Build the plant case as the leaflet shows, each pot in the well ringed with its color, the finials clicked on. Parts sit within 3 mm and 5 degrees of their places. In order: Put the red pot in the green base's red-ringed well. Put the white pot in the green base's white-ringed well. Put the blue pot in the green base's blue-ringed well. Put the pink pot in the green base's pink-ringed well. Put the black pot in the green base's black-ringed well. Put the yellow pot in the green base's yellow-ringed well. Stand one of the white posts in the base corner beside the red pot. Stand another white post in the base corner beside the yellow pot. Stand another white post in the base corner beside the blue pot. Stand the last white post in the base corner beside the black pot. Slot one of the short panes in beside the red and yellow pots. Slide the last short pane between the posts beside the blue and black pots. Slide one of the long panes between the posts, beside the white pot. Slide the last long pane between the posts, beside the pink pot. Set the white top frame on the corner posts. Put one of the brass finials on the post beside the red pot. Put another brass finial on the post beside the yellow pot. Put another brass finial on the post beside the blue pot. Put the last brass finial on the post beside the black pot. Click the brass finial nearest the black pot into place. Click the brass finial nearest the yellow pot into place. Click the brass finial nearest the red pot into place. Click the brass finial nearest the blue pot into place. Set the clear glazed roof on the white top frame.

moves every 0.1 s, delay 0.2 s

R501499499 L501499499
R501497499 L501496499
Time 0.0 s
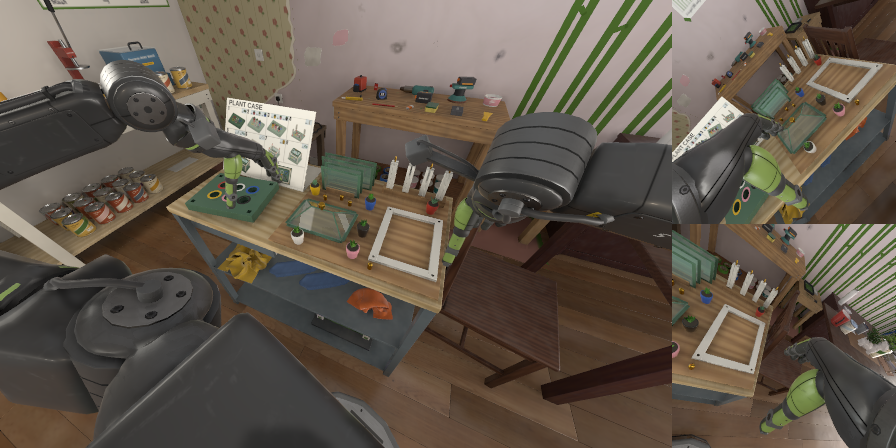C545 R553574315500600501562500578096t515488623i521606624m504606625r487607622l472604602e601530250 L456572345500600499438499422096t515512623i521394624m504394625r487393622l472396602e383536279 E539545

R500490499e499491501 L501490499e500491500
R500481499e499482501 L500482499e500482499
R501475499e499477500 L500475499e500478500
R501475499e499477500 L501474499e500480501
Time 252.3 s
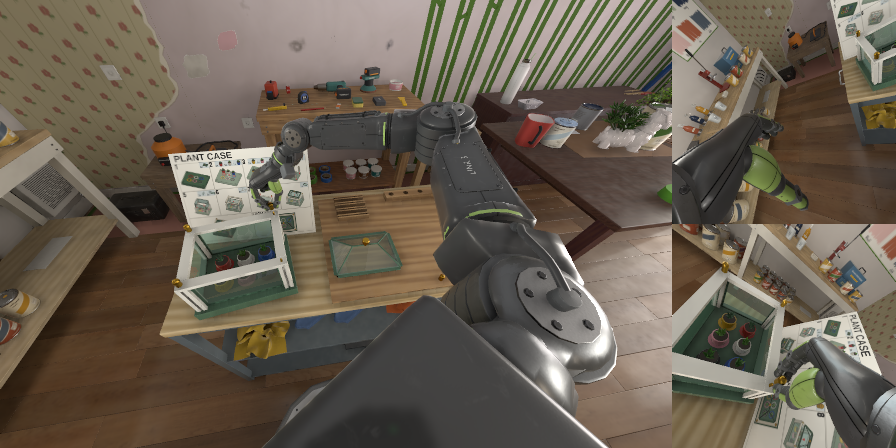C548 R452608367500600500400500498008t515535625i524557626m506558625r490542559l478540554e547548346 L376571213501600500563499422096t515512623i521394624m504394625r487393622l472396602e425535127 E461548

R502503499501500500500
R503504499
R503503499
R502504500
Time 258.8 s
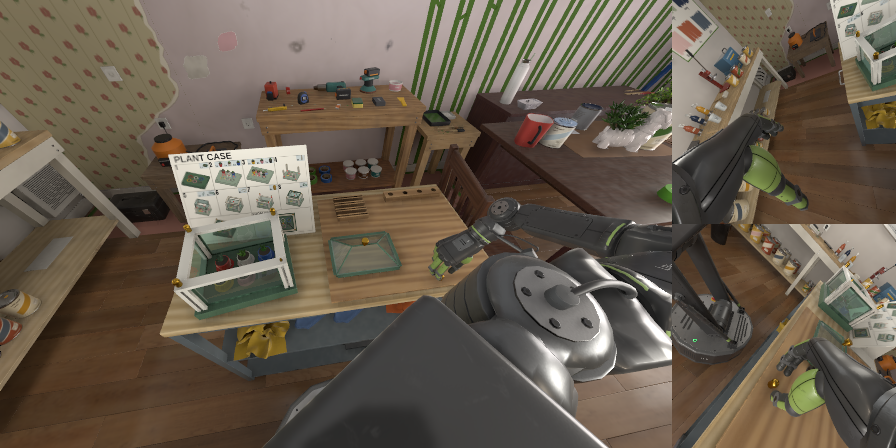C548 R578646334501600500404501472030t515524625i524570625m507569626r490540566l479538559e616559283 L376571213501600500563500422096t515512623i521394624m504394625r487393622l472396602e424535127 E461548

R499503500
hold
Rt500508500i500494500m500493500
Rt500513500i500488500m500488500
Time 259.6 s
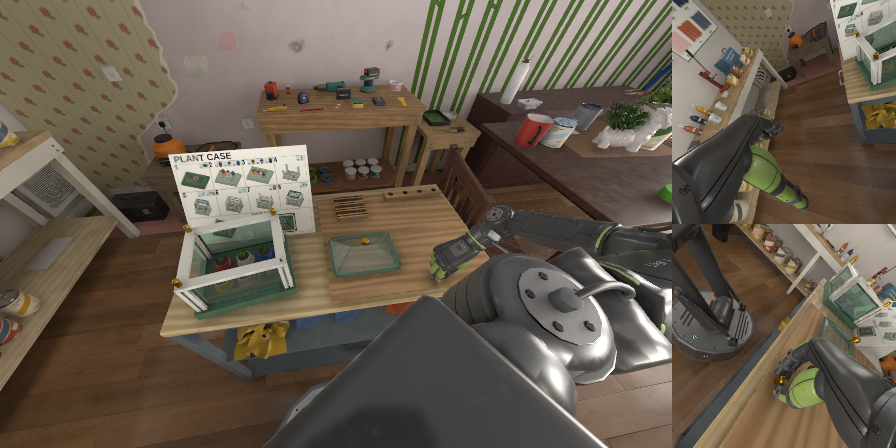C548 R578651334501600501404501472009t515535625i524559626m507560626r490540566l479538559e615561285 L376571213501600500563500422096t515512623i521394624m504394625r487393622l472396602e424535127 E461548

Rt501506498m499497498r500500497l500500498
Rm500497499l500500497
Rr500500497l500500497
Rt500504499
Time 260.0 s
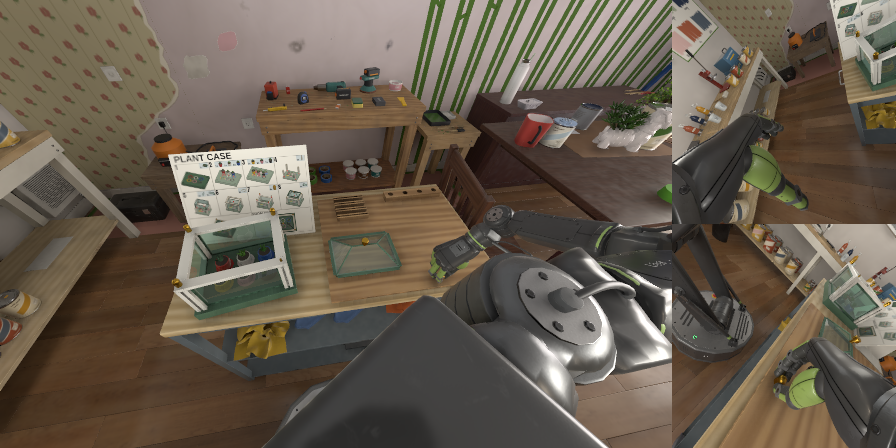C548 R578651334501600501404501472007t515536624i524558625m506557625r490540564l479539558e615561285 L376571213501600500563500422096t515512623i521394624m504394625r487393622l472396602e424535127 E461548

Rr500501498l500501499
R499497501t499504499l500501499
R497485502
R493472504
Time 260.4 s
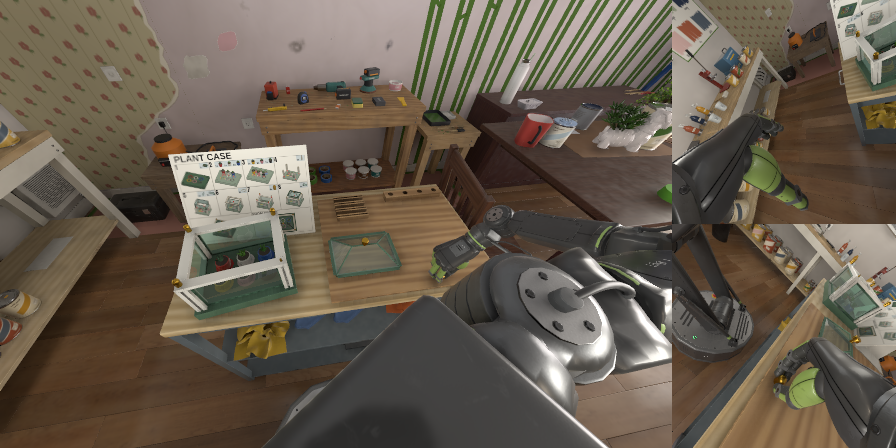C548 R578651334501600501404501472007t515536624i524558625m507558626r490541561l478539555e615561285 L376571213501600500563500422096t515512623i521394624m504394625r487393622l472396602e424535127 E461548

R483464510
R472463516e499495507
R462467518e497499514
R457472518t500505499r500500499
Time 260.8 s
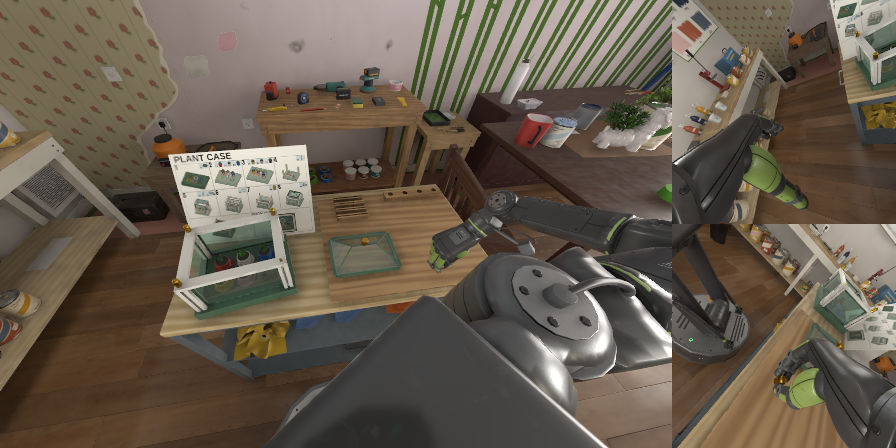C548 R573638338501600501404501472007t514536624i524558625m507558626r490541561l478540555e616558284 L376571213501600500563500422096t515512623i521394624m504394625r487393622l472396602e424535127 E461548

R453476514l501501499
R451480510i500497499
R449482506r500501499
R449483502
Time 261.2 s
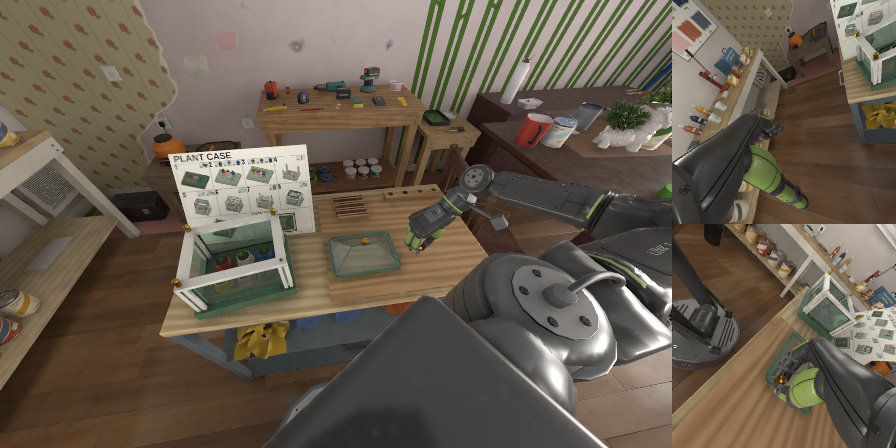C548 R554627344501600501404501472007t514536624i524558625m507558626r490541560l479540554e614557292 L376571213501600500563499422096t515512623i521394624m504394625r487393622l472396602e424535127 E461548

R448484497
R448486493
R449487490499501501500
R450488489
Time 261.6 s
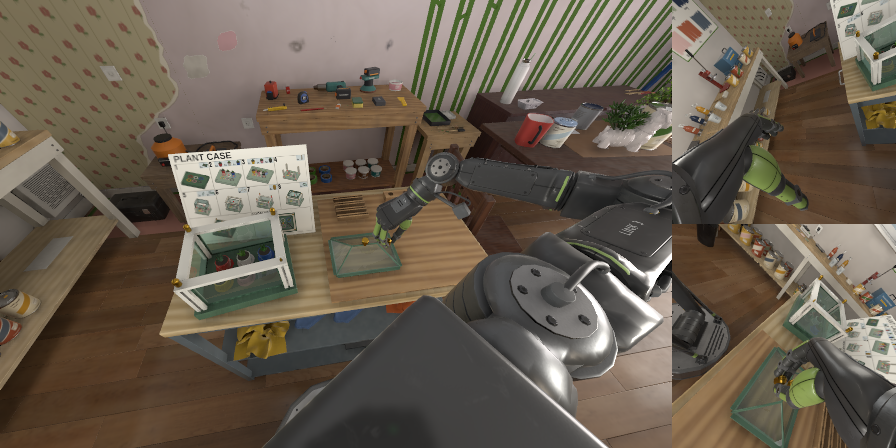C548 R532620344501600501404501472007t514536624i524558625m507558626r490542559l479541554e609555304 L376571213501600500563499422096t515512623i521394624m504394625r487393622l472396602e424535127 E461548

R449489487
R449489485
R450490484500500500500
R450491484
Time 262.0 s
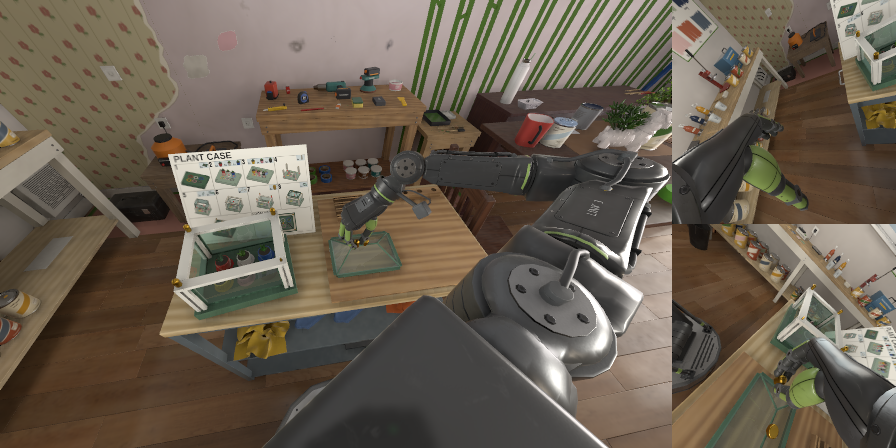C548 R509615338501600500404501472007t514536624i524558625m507558626r490542559l479541554e601554317 L376571213501600500563499422096t515512623i521394624m504394625r487393622l472396602e424535127 E461548

R450492484e462493532 Le500500500
R450492485
R452492488
R456494490
